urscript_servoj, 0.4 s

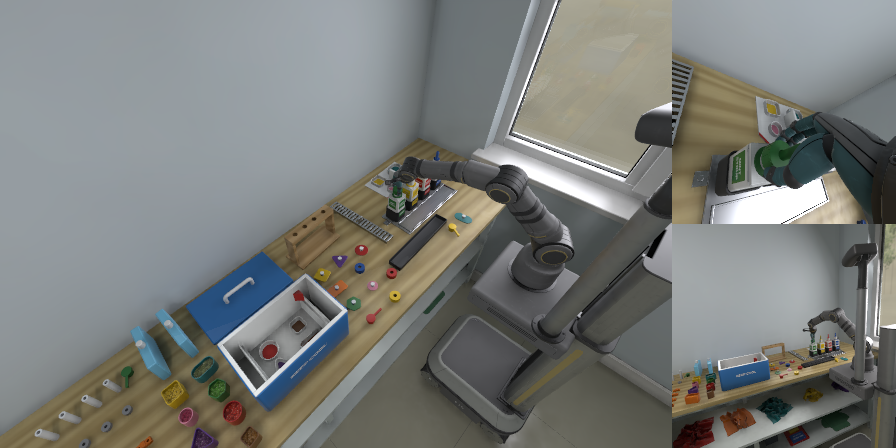R joints -30 37 -27 80 -17 44 61, 611 33 155, -1 1 -100, 76 -65 -1, 31, tips 13 18 104, 21 60 105, 6 62 106. Torso joints 582. Base. Camera 30 867 1059, 52 -44 -74, -70 -71 -6
servoj([-0.5175, 0.6431, -0.4729, 1.3949, -0.2943, 0.7609, 1.0702])
rq_move(158)
set_thumb([0.013, 0.018, 0.104])
set_index([0.021, 0.060, 0.105])
set_middle([0.006, 0.062, 0.106])
set_torso([0.582])
set_base([0.000, 0.000, 0.0000])

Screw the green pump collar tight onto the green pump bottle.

servoj([-0.5765, 0.7831, -0.5610, 1.2060, -0.2672, 1.0272, 1.3655])
rq_move(207)
set_thumb([0.015, 0.038, 0.099])
set_index([0.019, 0.050, 0.102])
set_middle([0.004, 0.050, 0.102])
set_base([0.000, 0.000, 0.0001])
